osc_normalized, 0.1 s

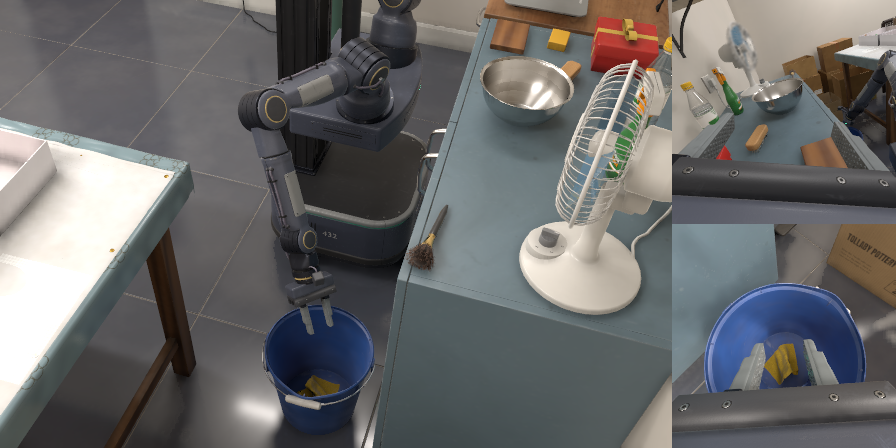R 122 -716 358, 39 -41 -83, -69 -73 4, 43. L 447 37 976, -7 -99 -7, -91 9 -39, 110. Camera 421 -1685 1754, -19 67 -72, 95 30 3

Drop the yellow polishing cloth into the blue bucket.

[0.000, 0.000, 0.000, 0.000, 0.000, 0.000, 0.12, 0.000, 0.000, 0.000, 0.000, 0.000, 0.000, -1.00]
